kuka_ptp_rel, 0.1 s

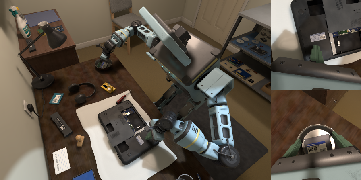R joints 139 100 -113 120 -124 73 69, 425 -577 50, 36 -35 -87, -68 -73 1, 104. L joints 86 56 -52 131 -118 88 40, 478 215 62, 37 -19 -91, -42 -91 1, 0. Torso joints 296. Base. Camera 756 495 923, -36 -55 -75, -85 53 2

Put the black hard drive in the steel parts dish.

R: PTP_REL {A1 2.04, A2 0.32, A3 0.15, A4 0.23, A5 1.00, A6 1.80, A7 -1.16}
R: GRIP(103.8)
L: PTP_REL {A1 0.59, A2 -0.03, A3 0.30, A4 0.13, A5 0.72, A6 0.55, A7 0.12}
